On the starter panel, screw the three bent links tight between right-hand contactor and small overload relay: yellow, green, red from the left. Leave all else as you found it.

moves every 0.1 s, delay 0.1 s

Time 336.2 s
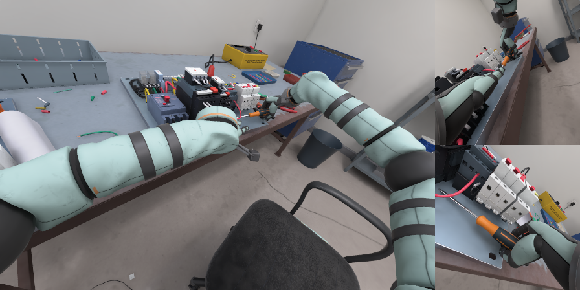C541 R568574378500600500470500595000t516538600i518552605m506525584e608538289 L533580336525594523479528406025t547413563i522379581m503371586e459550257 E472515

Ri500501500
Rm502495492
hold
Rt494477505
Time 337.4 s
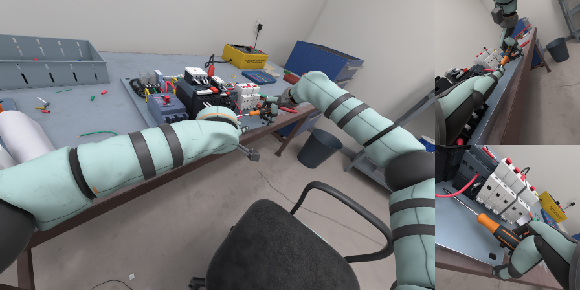C541 R568574378500600500470500595015t508508604i518551605m508519571e608538289 L533580336525594523479528406025t547413563i522379581m503371586e459550257 E472515

Rt501505501m500500501
hold
Rm499500500
Rt500501500m500500499
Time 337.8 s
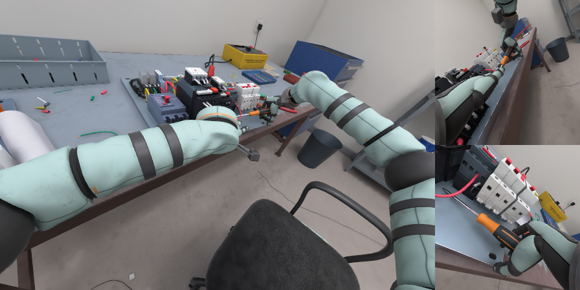C541 R568574378500600500470500595010t509513604i518551605m508519572e608538289 L533580336525594523479528406025t547413563i522379581m503371586e459550257 E472515

hold
R501498499502500495500
R502498499504500487500
R503497500505500483500
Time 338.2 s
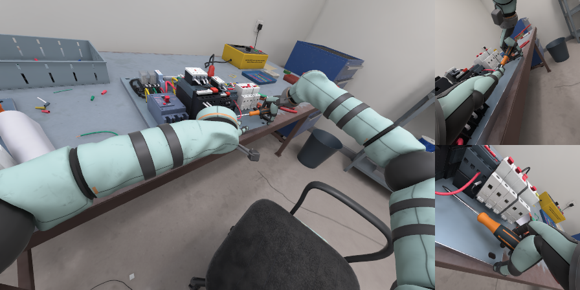C541 R569574378509600503470500595010t509513604i518550605m508520572e608538290 L533580336525594523479528406025t547413563i522379581m503371586e459550257 E472515

R503497500506500482500
R502498500504500488500i500499500
R501498499502500495500i501499500
hold
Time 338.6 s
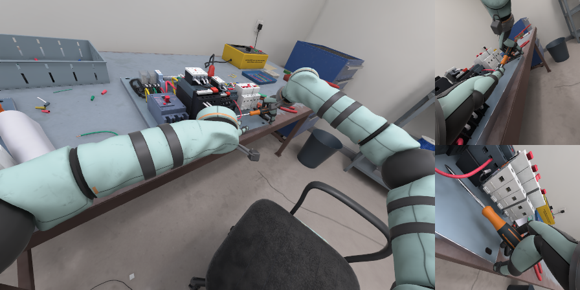C541 R570574379526596509469500595009t509513604i519550605m508520572e607537290 L533579336525594523479528406025t547413563i522379581m503371586e459550257 E472515

Ri501499500
Ri500500501m499501496
Ri498485492m496503494
Rm494505496
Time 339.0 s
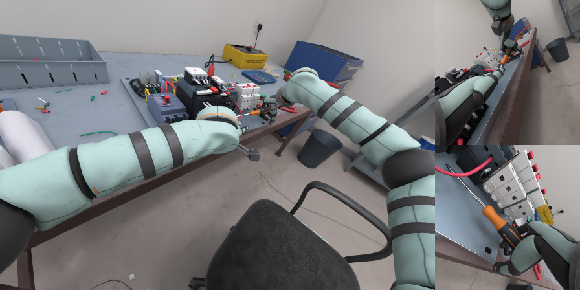C541 R570574379526596509469500595008t509513604i519546604m507521568e607537290 L533579336525594523479528406025t547413563i522379581m503371586e459550257 E472515

Rm494507499
Rm495508500
Rm498507498
Ri499497498m501504495
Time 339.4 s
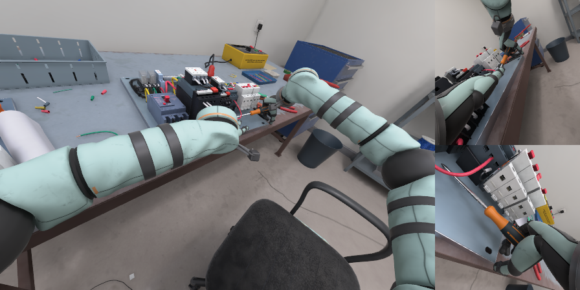C541 R570574379526596509470500595006t509514604i517535597m500529566e607537290 L533579336525594523479528406025t547413563i522379581m503371586e459550257 E472515

Ri499494495
Ri498493494m502501498
Ri499494495
Ri499497497
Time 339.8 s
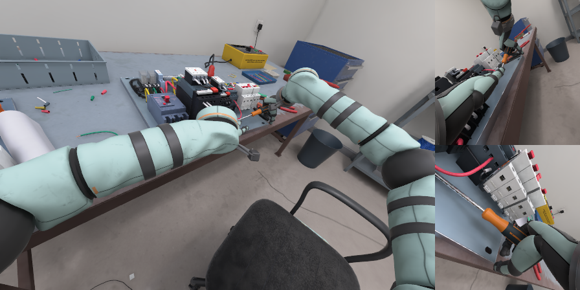C541 R570574379526596509470500595004t509514604i516529592m502531562e607537290 L533579336525594523479528406025t547413563i522379581m503371586e459550257 E472515

Ri500500499
Ri500501501
Ri500500498m500504497
Ri500498494m502503492
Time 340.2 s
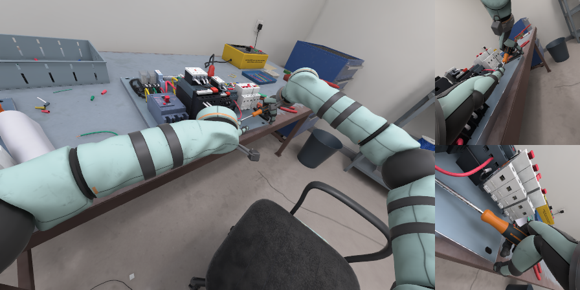C541 R570574379526596509469500595005t509513604i516529591m503532562e607537290 L533579336525594523479528406025t547413563i522379581m503371586e459550257 E472515

Ri500497493
Ri500498496
Ri500499500
Ri500500501m500502498
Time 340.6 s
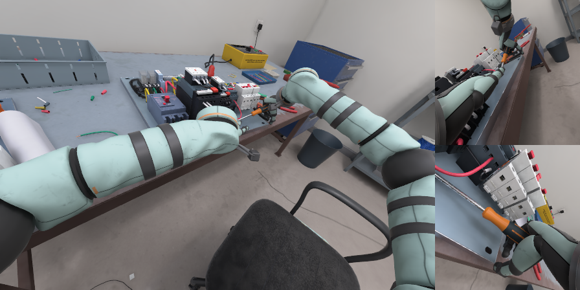C541 R570574379526596509469500595003t509513604i516527585m504531556e607537290 L533580336525594523479528406025t547413563i522379581m503371586e459550257 E472515

hold
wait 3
Ri500499493m501505495
Ri500498493
Rm501505495
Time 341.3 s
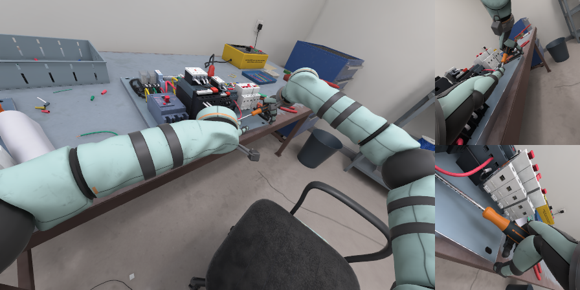C541 R570574379526596509469500595003t509513604i516526581m505532555e607537290 L533580336525594523479528406025t547413563i522379581m503371586e459550257 E472515

Rm501506496
hold
Rm500506497
Rm500507498
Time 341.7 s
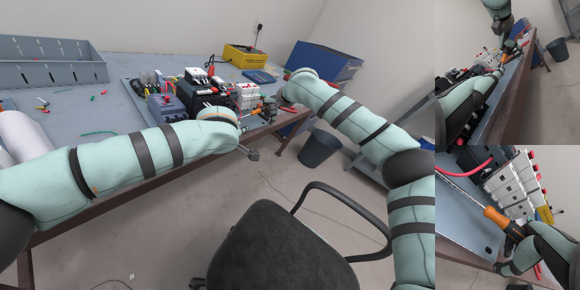C541 R570574379526596509469500595003t509513604i516526580m505532554e607537290 L533580336525594523479528406025t547413563i522379581m503371586e459550257 E472515

Rm499507499
hold
hold
Rt495501499i500500493m501501497
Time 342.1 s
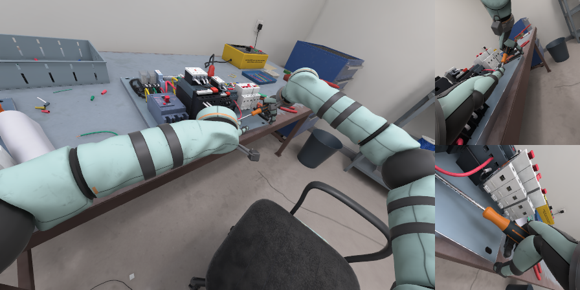C541 R570574379526596509470500595004t509513604i516526580m504533556e607537290 L533580336525594523479528406025t547413563i522379581m503371586e459550257 E472515

Ri500499492m501502495
Rm502503493
Ri500500497
Ri500500497m501505496
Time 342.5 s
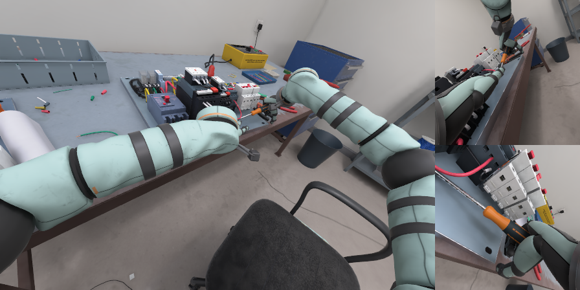C541 R570574379526596509469500595001t505514603i516525573m506531552e607537290 L533580336525594523479528406025t547413563i522379581m503371586e459550257 E472515

Ri500500496m500507498
Ri500500496m499508500
Ri500500496m498509501
Rm498509501
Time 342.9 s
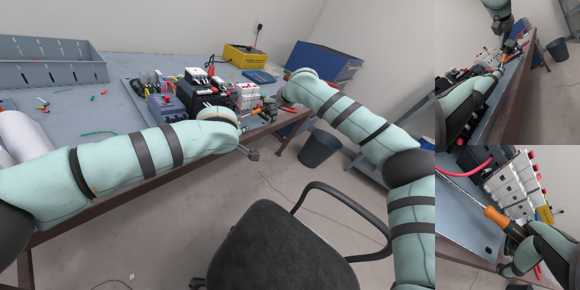C541 R570574379526596509470500595003t504514603i516526569m504533555e607537290 L533580336525594523479528406025t547413563i522379581m503371586e459550257 E472515

hold
Rt496501500m502500496
Rm504499492
Rm505501489
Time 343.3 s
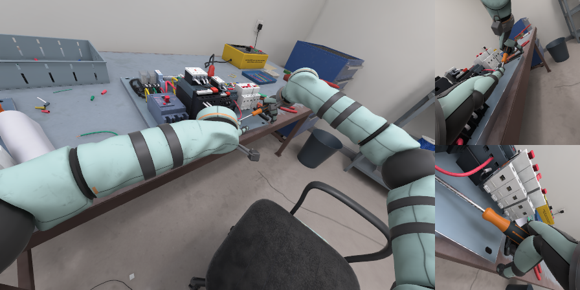C541 R570574379526596509469500595002t502515603i516526567m505532555e607537290 L533580336525594523479528406025t547413563i522379581m503371586e459550257 E472515

Ri500500498m505503490
R499497498i500501497m502505494
Ri500501496m498507498
R500497498i500501496m495509503
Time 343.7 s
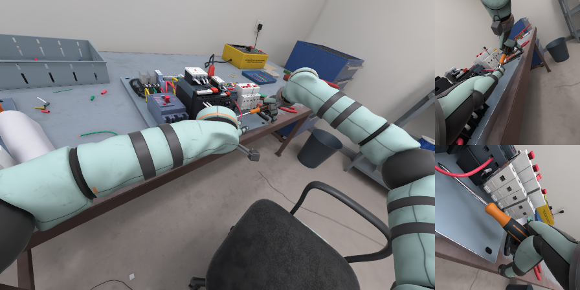C541 R570574378526596509469500595001t501515603i516527565m508530550e607537290 L533580336525594523479528406025t547413563i522379581m503371586e459550257 E472515

Ri500501496m495510504
Rm496511504
hold
Rt497501499i500504495m504500495
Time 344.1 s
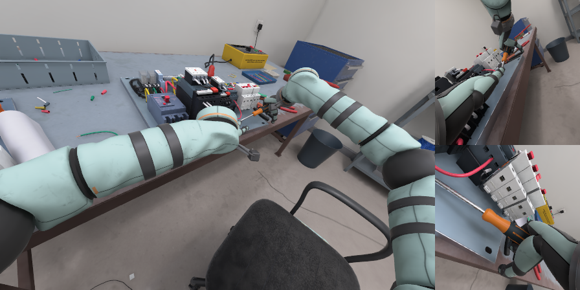C541 R570574378526596509469500595004t501515603i516529562m501536559e607537290 L533580336525594523479528406025t547413563i522379581m503371586e459550257 E472515

Ri500503494m505498490
Rm504499490
Ri500501498m502502493
hold
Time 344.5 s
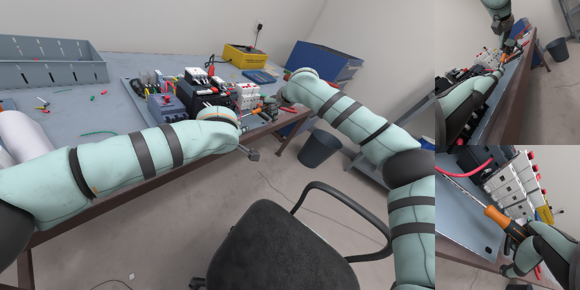C541 R570574378526596509469500595002t498516602i516531557m505531552e607537290 L533580336525594523479528406025t547413563i522379581m503371586e459550257 E472515

Rm501503497
hold
hold
hold
hold
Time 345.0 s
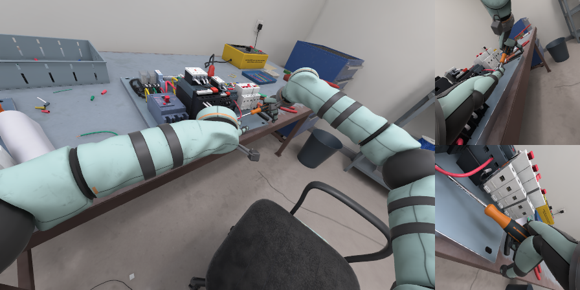C541 R570574378526596509469500595002t498516602i516531557m506530551e607537290 L533580336525594523479528406025t547413563i522379581m503371586e459550257 E472515

R510491507503497497500
R521483515506494494500e497499502
R523477519510492491500e498497500
R519471518513490489500
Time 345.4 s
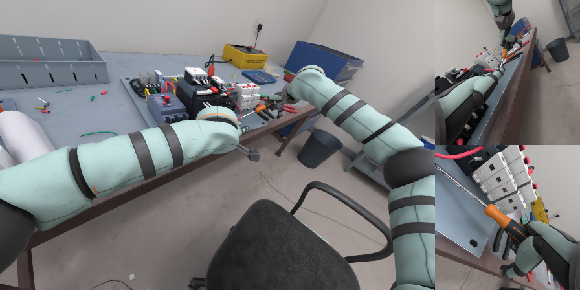C541 R577569385533593519462495592002t498516602i516531557m506530551e607536290 L533580336525594523479528406025t547413563i522379581m503371586e459550257 E472515

R508464514516486486500
R496460510518484484500
R489459506519483483500
R487459502519483483500
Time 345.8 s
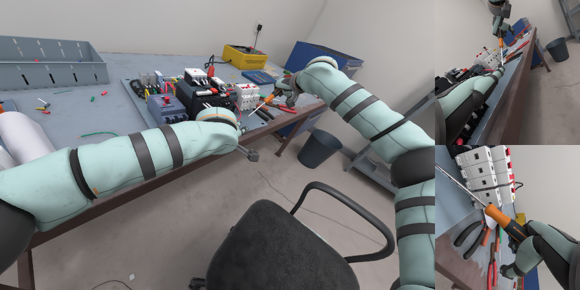C541 R578552391544575550439484578002t498516602i516531557m506530551e609534288 L533580336525594523479528406025t547413563i522379581m503371586e459551257 E472515

R483460497519483483500
R478460493519483483500
R473460488519483483500
R468462484519483483500
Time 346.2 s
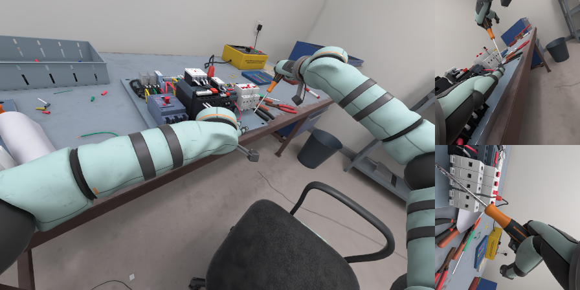C541 R569535390544544578418484555002t498516602i516531557m506530551e612532285 L533580336525594523479528406025t547413563i522379581m503371586e459551257 E472515

R465464479519483484500
R464467477519483484500
R465471476518481485500
R467477477515478487500
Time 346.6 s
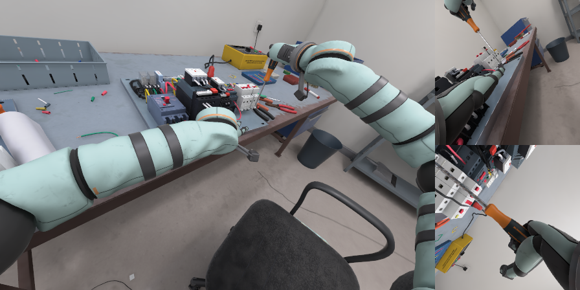C541 R553520382527510596404495527002t498516602i516531557m506530551e614531283 L533580336525594523479528406025t547413563i522379581m503371586e459551257 E472515

R474487483509478493500
R481495489504479497500
R485497493501480499500
R488497494500483500500
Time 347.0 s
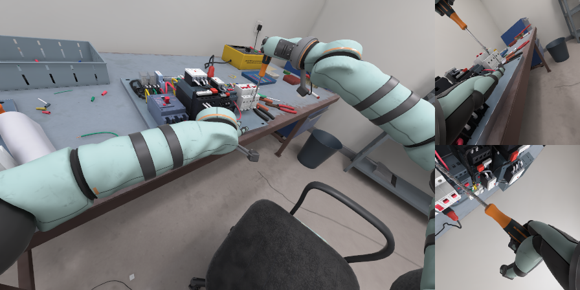C541 R542516377496501600400501496002t498516602i516531557m506530551e615529281 L533580336525594523479528406025t547413563i522379581m503371586e459551257 E472515

R490497495500485501500
R490498495500486500500
R489498494501486500500
R486497492501483500500
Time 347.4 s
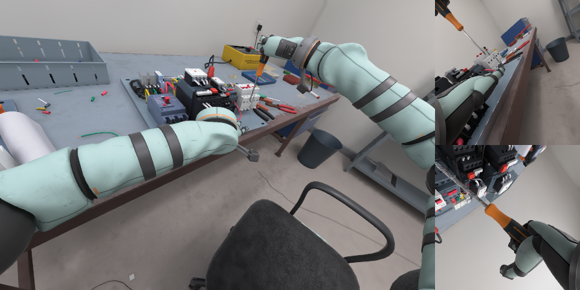C541 R538516375475500597403500475002t498516602i516531557m506530551e615531282 L533580336525594523479528406025t547413563i522379581m503371586e459551257 E472515

R482497490500476500500e481533523
R480497488500470500500e471540530
R481499488500469500500e462538530
R481498486500469500500e453527530
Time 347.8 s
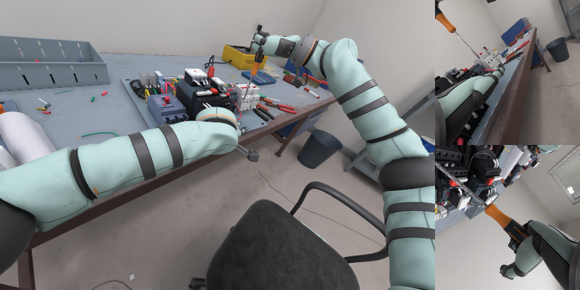C541 R529516370438500579421500438002t498516602i516531557m506530551e604545293 L533580336525594523479528406025t547413563i522379581m503371586e459551257 E472515

R481498485500469500500e446515528
R483498487500475500500e450504522
R489499492500487499500e470500511
hold
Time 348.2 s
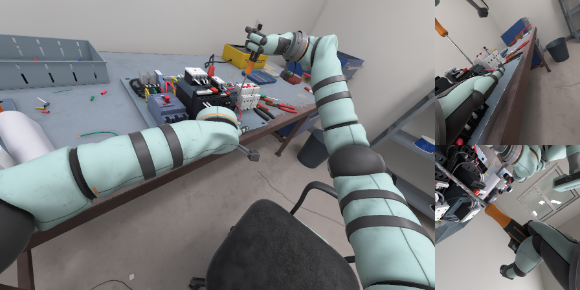C541 R522516365415500553447500415002t498516602i516531557m506530551e588548301 L533580336525594523479528406025t547413563i522379581m503371586e459550256 E472515

hold
hold
Rt502497500i501503497m499504500
Rt518502502i501504495m497507504
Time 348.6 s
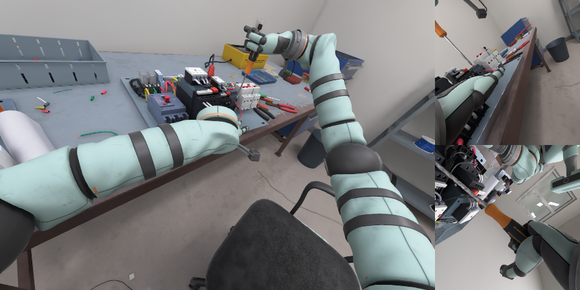C541 R522515365415500553447500415003t498516602i517532557m506531552e588548301 L533579336525594523479528406025t547413563i522379581m503371586e459550257 E472515

Rt518516502i501504495m497510504
Rt519533494i501504495m498511504
Rt515540483i501504495m500509501
Rt512538475m501506497
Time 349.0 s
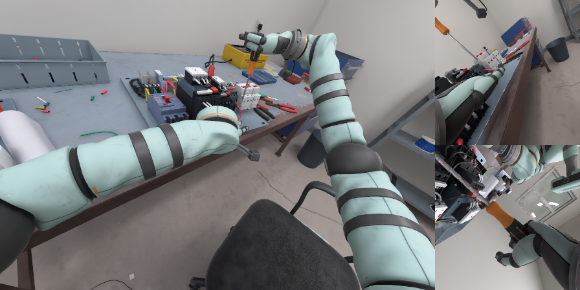C541 R522515365415500553447500415000t520543599i517533556m503538558e588548301 L533579336525594523479528406025t547413563i522379581m503371586e459550257 E472515

Rt507527475m503501492
Rt504519479i500503493m503500491
Rt504516482i499503492
Ri498503491
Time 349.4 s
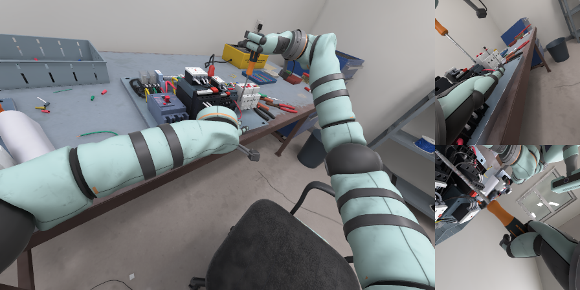C541 R522515365415500553447500415000t529558585i517534555m505535555e588548301 L533579336525594523479528406025t547413563i522379581m503371586e459550257 E472515

Ri498503491
hold
R499499498499500500500
R496502501497500502500
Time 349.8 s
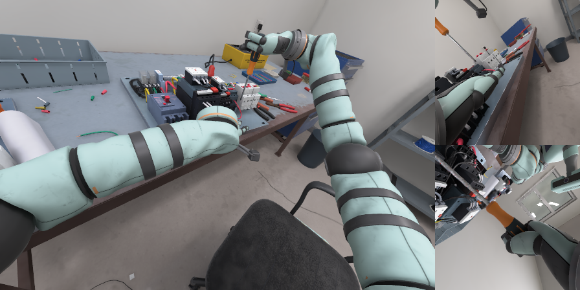C541 R522516365415500553447500415000t531564579i516533553m505534554e588548301 L533579336525594523479528406025t547413563i522379581m503371586e459550257 E472515

R493506505495500504500e483510505
R491508506493500505500e479514505
R491509506493500505500e481512504
R493508505496500503500e484508502
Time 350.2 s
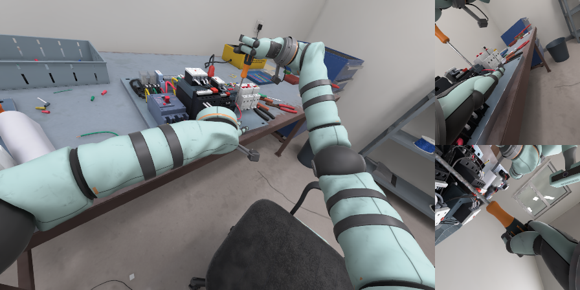C541 R519520368415499553448488416000t531564579i515533553m505534554e582553302 L533580336525594523479528406025t547413563i522379581m503371586e459550257 E472515

R495507503e488505501
R497503500e492502501
R499500499500501500500
hold
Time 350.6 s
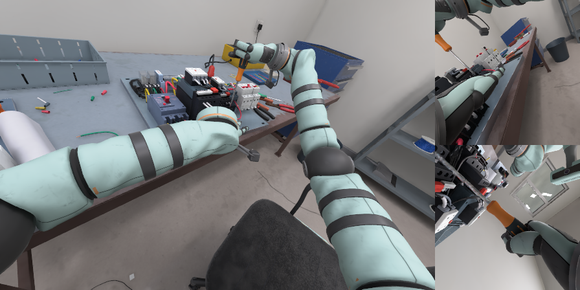C541 R518522370415499553447487416000t531564579i515533553m505534554e580554303 L533580336525594523479528406025t547413563i522379581m503371586e459550257 E472515

hold
hold
hold
R500499497499500501500
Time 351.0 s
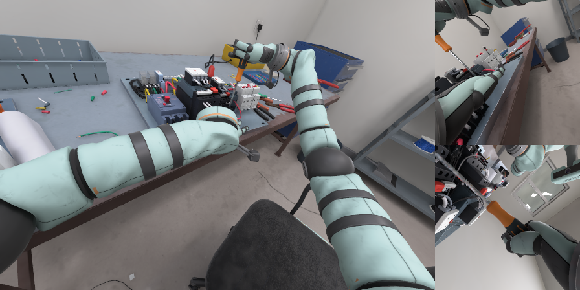C541 R518522370416499554447487416000t531564579i515533553m505534554e580555303 L533580336525594523479528406025t547413563i522379581m503371586e459550257 E472515

R499500497498500502500
hold
hold
hold
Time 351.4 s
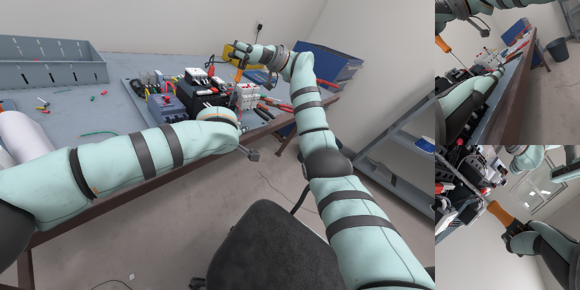C541 R517523370416499554447484417000t531564578i515533553m505534554e580556303 L533580336525594523479528406025t547413563i522379581m503371586e459550257 E472515

hold
hold
hold
R500498497
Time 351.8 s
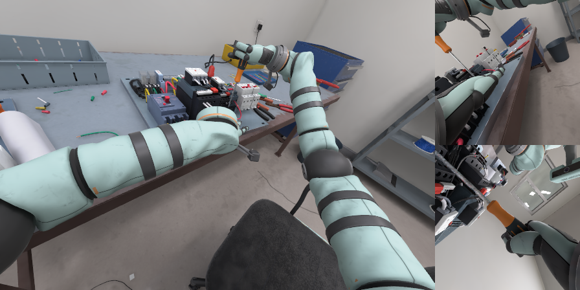C541 R517523370416499554447484417000t531564578i515533553m505534553e580556303 L533580336525594523479528406025t547413563i522379581m503371586e459550257 E472515

hold
hold
hold
R499500498e491501502
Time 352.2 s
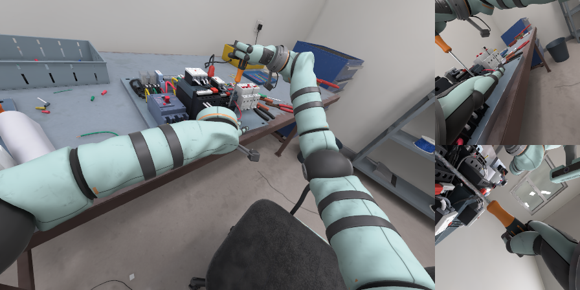C541 R518523370416499554447484416000t531564578i515533553m505534554e580556303 L533580336525594523479528406025t547413563i522379581m503371586e459550257 E472515

R499501499e489503502
R500501499e491502502
R500502498e493503501
R500502497e494503501
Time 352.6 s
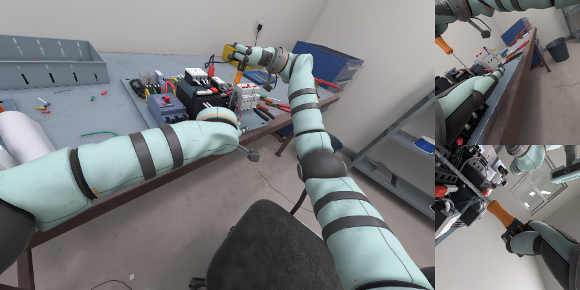C541 R518524370416499554447484416000t531564578i515533553m505534554e578558303 L533580336525594523479528406025t547413563i522379581m503371586e459550257 E472515

R499503497e494503501
Re495502501
hold
hold
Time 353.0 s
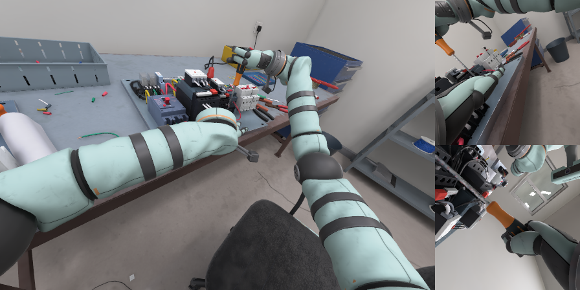C541 R517525370415499553447484416000t531564578i515533553m505534554e577559304 L533580337525594523479528406025t547413563i522379581m503371586e459551257 E472515

R500502500500500501500
hold
hold
hold
hold
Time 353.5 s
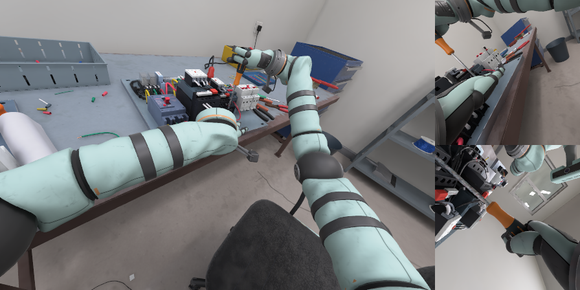C541 R517525370415499553448484416000t531564578i515533553m505534554e577559304 L533580336525594523479528406025t547413563i522379581m503371586e460551257 E472515

Re504498500
R500502500501504501500
R504502503501519500500e518526492
R509502506501533500500e529538485
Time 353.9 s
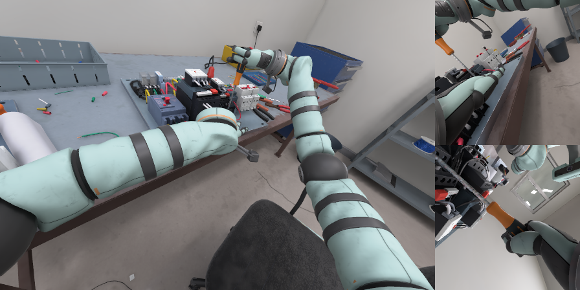C541 R518525371422500563438484423000t531564578i515533553m505534554e582562302 L533580336525594523479528406025t547413563i522379581m503371586e460551257 E472515

R514502507501540501500e537531481
R515501505502541501500e539514481
R512501501503537500500e535500484
R509502497503531500500e519501490
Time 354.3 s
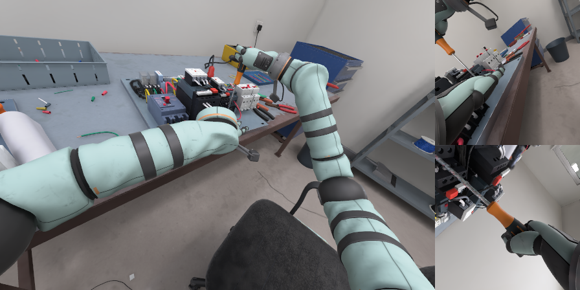C541 R526525375470501595406484471000t531564578i515533553m505534554e599567295 L533580336525594523479528406025t547413563i522379581m503371586e459551257 E472515

R507502496503531500500e493517498
R509502496503536500500e467533505
R513502496502540500500e451536508
R513501494502542500500
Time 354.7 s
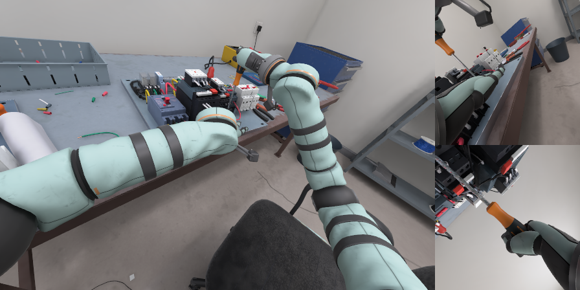C541 R532525374521500598403485521000t531564578i515533553m505534554e588576296 L533580337525594523479528406025t547413563i522379581m503371586e459551257 E472515

R512501492502543500500
R510501489502543499500
R506501488502534499500e459502503
R501501492502518498500e483499501
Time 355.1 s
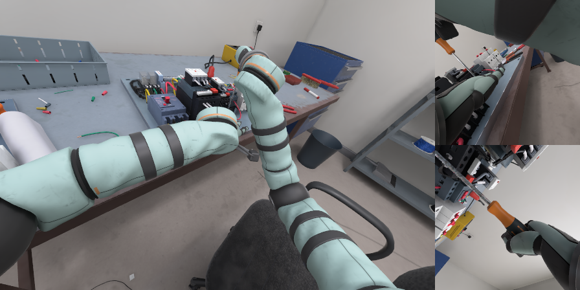C541 R539525370571500571430483570000t531564578i515533553m505534554e566580299 L533580336525594523479528406025t547413563i522379581m503371586e460551257 E472515

R500501496501506498500e497500500
hold
hold
R499497500
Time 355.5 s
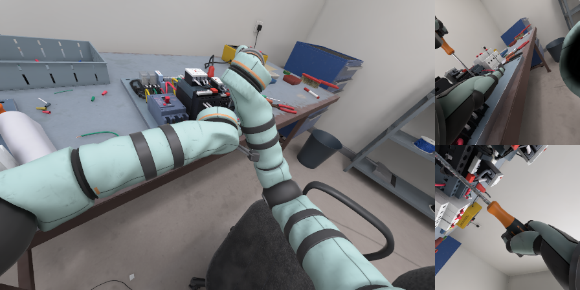C541 R539525369574500567434483573000t531564578i515533553m505534554e564580299 L533580336525594523479528406025t547413563i522379581m503371586e460551257 E472515

R498495501500497498500
R496495504501483498500
R493495507501468499500
R491497507500460499500
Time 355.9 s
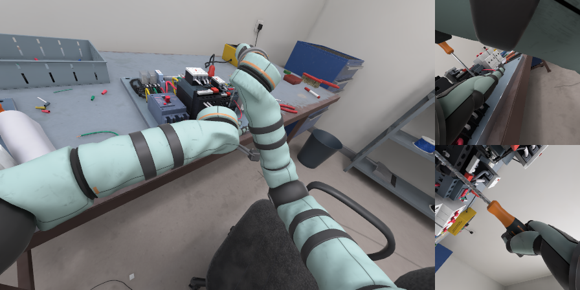C541 R537524371556498583418483555000t531564578i515533553m505534554e574579298 L533579336525594523479528406025t547413563i522379581m503371586e460550257 E472515

R488498506500458499500
R486498504500458499500
R485498501499458499500
R488498499499464500500e542458490
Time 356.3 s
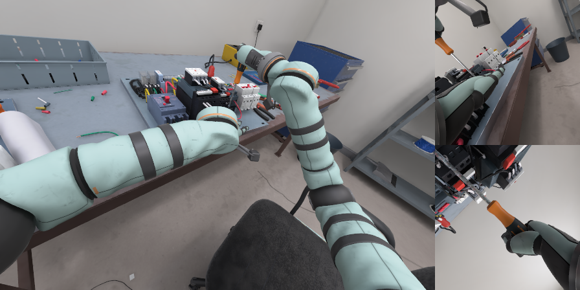C541 R528524374498498600401486498000t531564578i515533553m505534554e598568294 L533580336525594523479528406025t547413563i522379581m503371586e459550257 E472515

R494497500499471501500e519474495
R494497500499474501500e490502505
R490498498499470501500e464520515
R486499495500462501500
